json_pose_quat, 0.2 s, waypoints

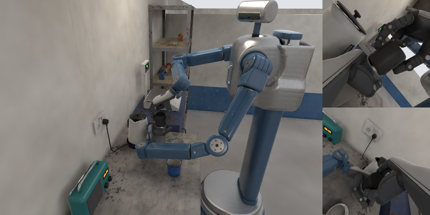R 607 254 231, 0 -1 -100, 100 0 0, 58, tips 40 26 176, 30 109 178, 6 102 177, -14 61 80, -31 59 72. L 560 214 144, -79 -61 -1, -61 79 -6, 0, tips 24 -47 170, 29 -73 173, 6 -64 170, -17 -70 171, -39 -124 156. Camera 406 1387 869, 15 -89 -44, -98 -17 0
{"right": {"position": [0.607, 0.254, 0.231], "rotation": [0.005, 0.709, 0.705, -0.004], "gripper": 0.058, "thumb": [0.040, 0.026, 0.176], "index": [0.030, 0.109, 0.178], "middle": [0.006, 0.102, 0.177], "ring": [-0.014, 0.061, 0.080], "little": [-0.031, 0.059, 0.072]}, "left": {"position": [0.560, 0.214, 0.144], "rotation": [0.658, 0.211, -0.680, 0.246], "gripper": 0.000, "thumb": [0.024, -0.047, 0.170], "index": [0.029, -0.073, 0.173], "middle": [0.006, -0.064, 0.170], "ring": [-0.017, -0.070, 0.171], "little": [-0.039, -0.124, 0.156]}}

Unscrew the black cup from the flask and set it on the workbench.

{"right": {"position": [0.606, 0.256, 0.232], "rotation": [-0.001, 0.568, 0.823, 0.002], "gripper": 0.046, "thumb": [0.017, 0.083, 0.155], "index": [0.030, 0.075, 0.170], "middle": [0.008, 0.081, 0.169], "little": [-0.030, 0.059, 0.073]}, "left": {"position": [0.558, 0.213, 0.142], "rotation": [0.667, 0.198, -0.682, 0.226], "thumb": [0.025, -0.076, 0.160], "index": [0.028, -0.052, 0.164], "middle": [0.007, -0.063, 0.170], "ring": [-0.017, -0.069, 0.170], "little": [-0.035, -0.125, 0.155]}}
